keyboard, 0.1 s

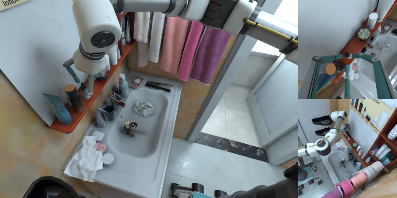R -203 387 403, -38 87 32, 90 43 -10, 35, tips 0 -24 200, 21 12 200, -21 12 199. Base. Camera 895, 5 75 66, 100 -6 0

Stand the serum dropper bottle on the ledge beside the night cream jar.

> a4 f8 w3
